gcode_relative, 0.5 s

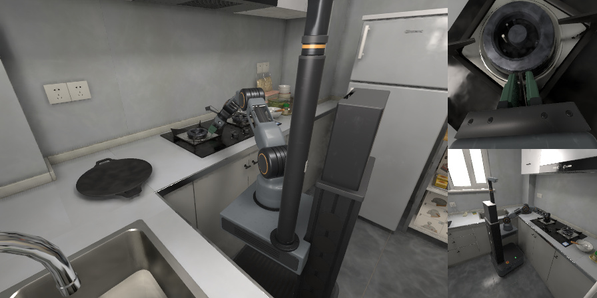R 620 -281 36, 51 37 -78, 59 -81 1, 16. Base. Camera -211 661 512, 55 -71 -44, -79 -61 -1

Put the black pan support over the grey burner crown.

G91 G1 X-5.5 Y-3.7 Z23.3 A0.0 B0.0 C0.0 S21.9
